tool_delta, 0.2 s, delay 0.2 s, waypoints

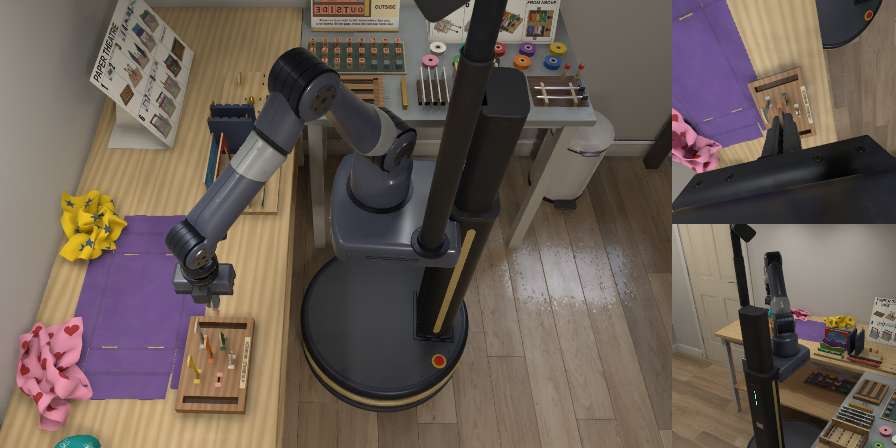R -255 1086 537, -1 100 0, 100 1 -2, 3. Base. Camera 1293, 0 83 56, 100 0 0

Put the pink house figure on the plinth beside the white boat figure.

R400503560499500498497 B500500500
